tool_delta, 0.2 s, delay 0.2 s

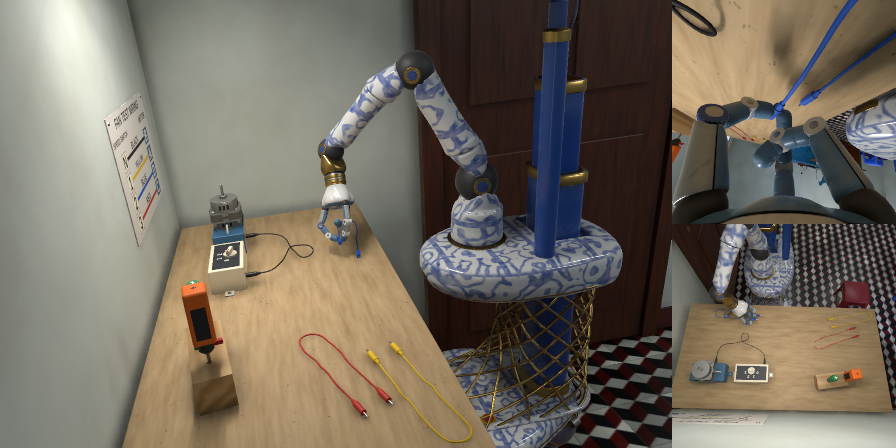R -40 611 1340, 6 85 -52, 100 -7 0, 12, tips 0 -21 137, -18 -10 95, 1 -1 140. Base. Camera 664, -4 39 92, 100 10 0

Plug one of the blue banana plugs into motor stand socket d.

R491495471504506483502t500508495i500500501m501488495 B500500500
